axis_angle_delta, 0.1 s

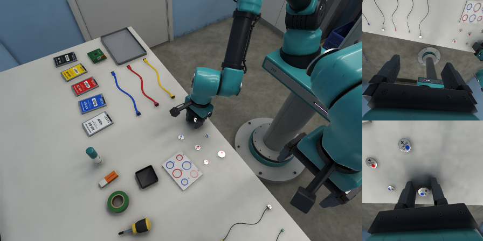R 687 -84 15, 18 3 -98, 16 -99 0, 37. L 690 283 294, 0 0 -100, 0 -100 0, 94. Camera 967 275 702, -29 -47 -83, -84 54 -1

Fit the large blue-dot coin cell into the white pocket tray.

right position: -0.1 -0.1 0.2; rotation: -0.85 -0.37 -0.38 0.1
left position: 0.0 0.0 0.0
